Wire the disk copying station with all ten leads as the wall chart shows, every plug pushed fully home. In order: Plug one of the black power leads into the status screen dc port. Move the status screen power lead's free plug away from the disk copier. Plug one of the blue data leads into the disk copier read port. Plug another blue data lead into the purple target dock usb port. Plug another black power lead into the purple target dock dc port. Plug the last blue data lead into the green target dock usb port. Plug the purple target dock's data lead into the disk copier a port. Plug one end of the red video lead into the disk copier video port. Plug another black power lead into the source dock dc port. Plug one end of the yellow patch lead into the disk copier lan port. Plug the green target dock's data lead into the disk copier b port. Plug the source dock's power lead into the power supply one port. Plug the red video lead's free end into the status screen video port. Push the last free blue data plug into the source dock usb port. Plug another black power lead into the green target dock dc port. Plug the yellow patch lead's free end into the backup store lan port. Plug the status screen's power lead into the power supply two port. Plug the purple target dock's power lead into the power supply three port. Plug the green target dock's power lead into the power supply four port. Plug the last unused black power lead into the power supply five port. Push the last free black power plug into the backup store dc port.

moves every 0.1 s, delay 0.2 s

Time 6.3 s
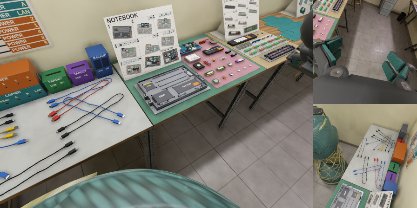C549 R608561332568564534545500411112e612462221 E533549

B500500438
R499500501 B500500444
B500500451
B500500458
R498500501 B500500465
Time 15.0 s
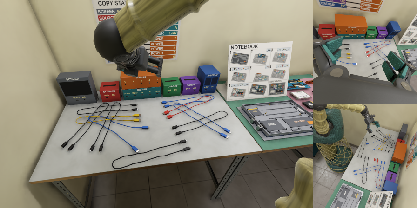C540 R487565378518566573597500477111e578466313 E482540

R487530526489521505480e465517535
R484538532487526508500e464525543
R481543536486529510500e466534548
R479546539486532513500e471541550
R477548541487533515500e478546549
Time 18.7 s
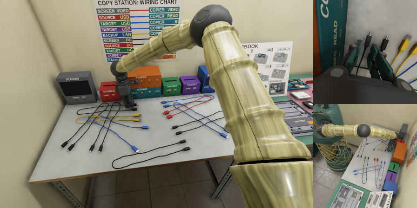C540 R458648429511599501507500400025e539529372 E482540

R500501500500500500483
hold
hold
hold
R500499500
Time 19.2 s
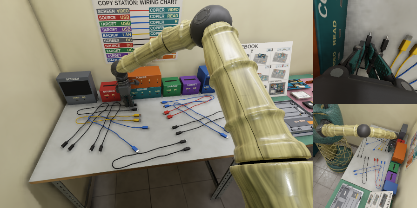C540 R458648429510599501507500400011e539529372 E482540

R500495500
R499488499
R497477498500498500500e504490496
R493469498500495500500e504488495
R487472496500490500500e498490496
R480480494500485499500e491494497
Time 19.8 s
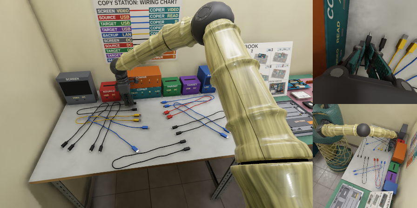C540 R458643428510599501508500400011e540526371 E482540

R471490492500480499500e484501499
R463497490500475500500e479506500
R456500488500468500500e475509500
R450500486500463500500e471511500
R443500484501459500500e467514500
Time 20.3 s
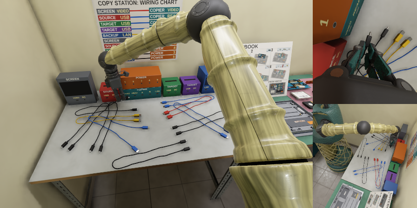C540 R445635425510599504538500408011e535525370 E482540

R439500484501457500500e465517499
R441501483501458500500e466517498
R446502485501461500500e468518498
R453505487500465500500e472519498
R459509489500470500500e475520498
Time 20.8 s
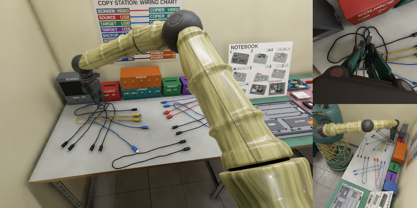C540 R416635417505599510591500458011e517532369 E482540

R467511490501477501500e480516498
R475511492501482501500e485515499
R484509496500488501500
R491508497500493500500
R496504499
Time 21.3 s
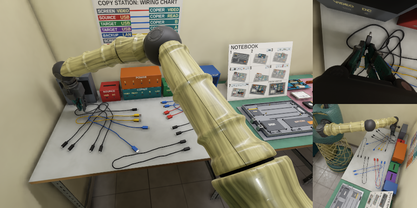C540 R395639411499599512600500508011e504542368 E482540

R499500499500499501500
R501499500500500501500
hold
hold
R500500504500500500494
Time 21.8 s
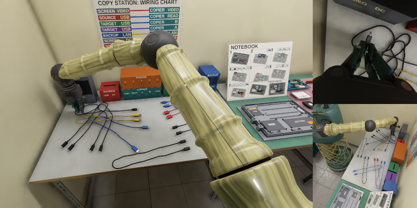C540 R393641410498599512599500514011e502544368 E482540

R499500508500500500494
R498501514499501500494
R497501518
R497501518
R498500514
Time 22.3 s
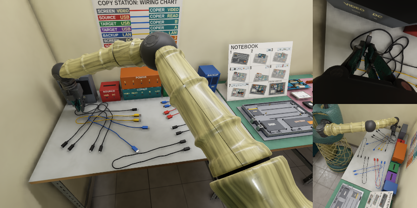C540 R392641414498599511599500514011e501546368 E482540

R499500510
R499500508
R499500507
R499501506
R499501505501500500500e501505501
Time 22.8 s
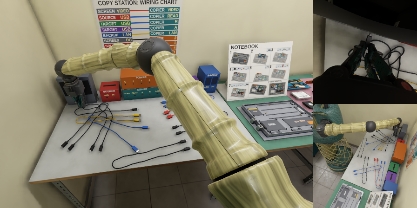C540 R391641421498599511599501514011e498549368 E482540

hold
hold
hold
R500500503
R500500505
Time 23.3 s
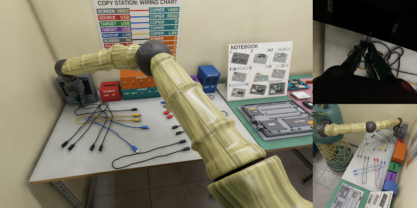C540 R391641422498599511599500513011e498551368 E482540

R499500507501500500500
R499501508
R499501508
R499500509
hold
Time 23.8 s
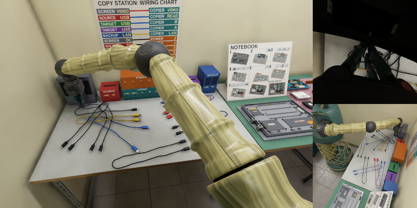C540 R391641423499599511599500513011e497552368 E482540

R499501509
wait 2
R499500507
R500500505501500501500
R500500502
R500500500500500500513
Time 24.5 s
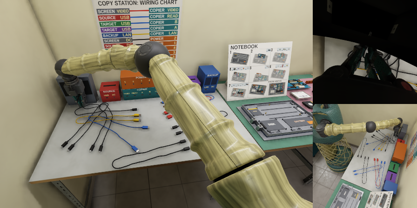C540 R391641423499599510599499513010e497552368 E482540

hold
hold
R500499499
R500498498
R500494498
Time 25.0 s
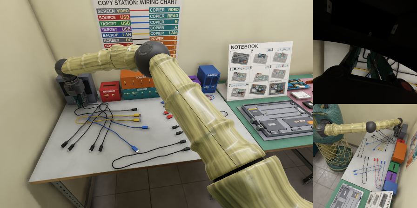C540 R391641422499599510599500513024e497552368 E482540

R500489496
R502480492
R504473487500501500500e509479499
R509470486500504500500e515476500
R515474486499508500528e518475500
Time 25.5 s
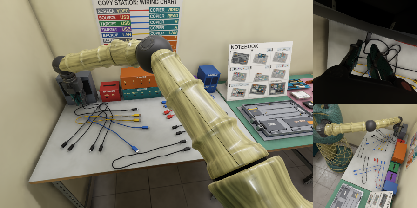C540 R392635420499599510599499513024e499547367 E482540

R522482491499513500500e521478501
R529490496499517500500e523482503
R536497500499522500500e527483504
R543498502499526500500e531482504
R552500503499531500500e537481503
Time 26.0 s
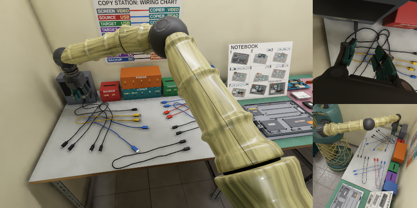C540 R403625415501599510600500491052e509535368 E482540

R558499503499535500500e541479501
R563499503499538500500e544478500
R563499503499539501500e545478498
R560499503499538501500e542480496
R556500503499535500500e538484495
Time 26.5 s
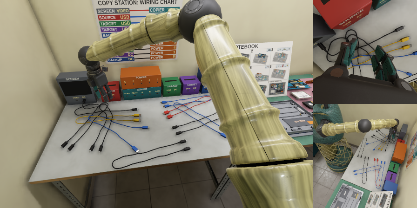C540 R432625417505600507576500434052e530524368 E482540

R549500503499530500500e532486495
R541499502499526500500e527488495
R532499501499521500500e521491496
R525500501500515499500e516494497
R517499501500510499500e511496497
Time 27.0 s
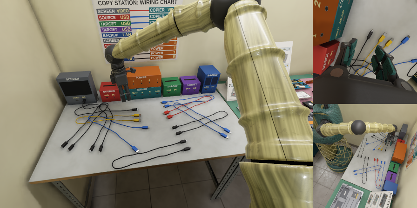C540 R458625418506600502528500404052e549515366 E482540

R510499500500506500500e506497498
R504500500500503500500
hold
hold
hold
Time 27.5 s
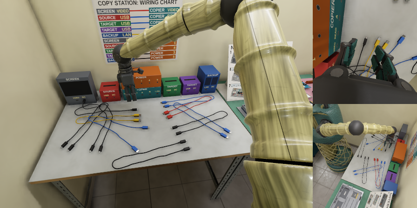C540 R465625418507600501514500401052e555513365 E482540

R499505499500500500474
R497513499
R495525499500501500500
R494533499500502500500e489517509
R494536499500502500500e489519510
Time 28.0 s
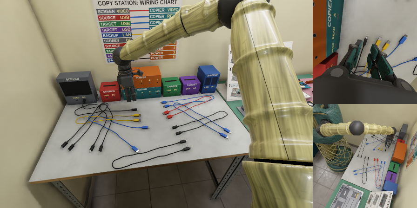C540 R464629418507600501514500401026e554514365 E482540

R495534499e489517509
R497527499e491513506
R498521499e494511505
R499513499e497507503
R500508500
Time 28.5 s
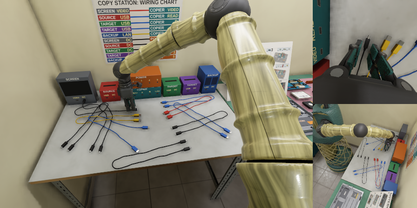C540 R462646418507600501512500401026e548522370 E482540

hold
R500501500
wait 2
R500501500500501500490
R500501500500501500490
R500501500500500499490
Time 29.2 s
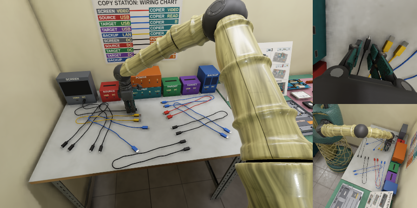C540 R462648418507600501512500401026e547524371 E482540

R500501499500500499493
hold
hold
R500498500
R500492500
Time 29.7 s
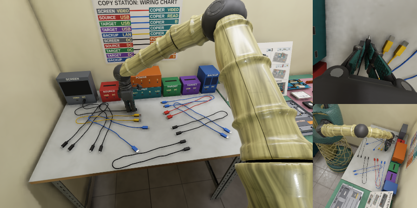C540 R462649418507600500511500401011e547524371 E482540

R500483499500497500500
R500476498500494500500e509490496
R500477498500489500500e511493497
R500485498500484500500e510496498
R501493496500478500500e510500500
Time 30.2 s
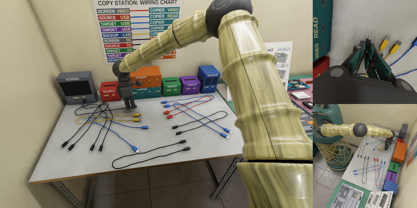C540 R462641417507600501517500401011e549521369 E482540

R501497495500473500500e511503501
R501499495500467500500e512505502
R501500494500461500500e514508503
R501500493500457500500e517509504
R501500492499455500500e517510504
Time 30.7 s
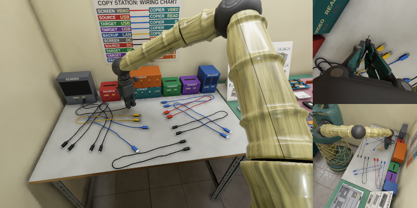C540 R462638415505600505562500422011e554521369 E482540

R501499493500454500500e517511504
R500500492500454500500e517512503
R500500492500454500500e517513503
R501500492500454500500e517513503
R501500493500453500500e517513503
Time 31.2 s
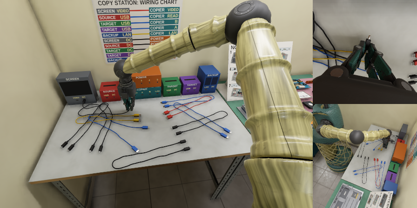C540 R463638411500600507600500494011e564526371 E482540

R501500492500453500500e516513503
R501500492500454500500e514514503
R500500492500453500500e513514503
R501500492499453499500e512515503
R501500492500454499500e509514503
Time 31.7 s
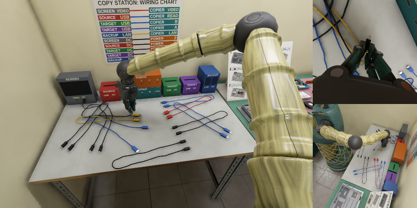C540 R463638407494600505570500572011e572533372 E482540

R501500492500454500500e510513502
R502500492500453500500e509512502
R501499492499453500500e507512502
R501500492499454500500e504513503
R501500492500454500500e504511502
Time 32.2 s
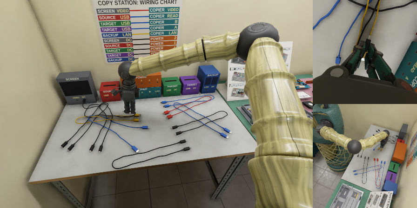C540 R464638403493600499490500600011e578540374 E482540

R501500492500453500500e503509502
R501500492500453500500e502509502
R501500493500453500500e501508502
R501500491500454500500e500508502
R502500490500454499500e499508502
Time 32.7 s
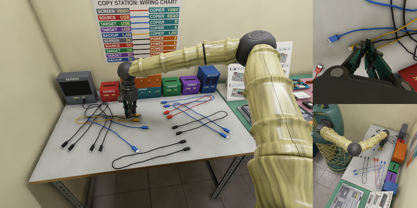C540 R465638399496600494418500557011e580546375 E482540

R502500488500453500500e498507502
R502500485499453500500e500504501
R503499482499453500500e499504501
R503500480500454499500e502502500
R504500477500454500500e502502500
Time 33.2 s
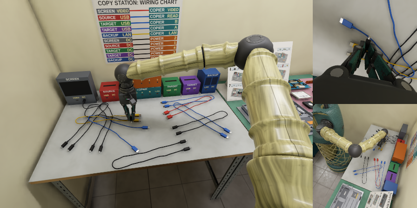C540 R466638393502600493403500475011e580549376 E482540

R504500475500455500500e503503500
R504501476499458500500e503502500
R504503477499463499500e502502500
R504505480500468499500e502503500
R503507483500474500500
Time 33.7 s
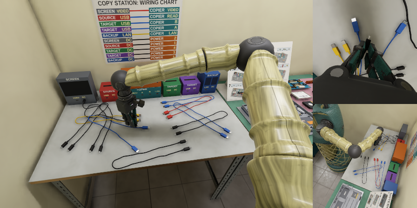C540 R468639380506600496452500412011e581551376 E482540

R502509487499480500500
R501511491499485500500
R500513494500491500500
R500514497500496500500e499508502
R500511499e500509502
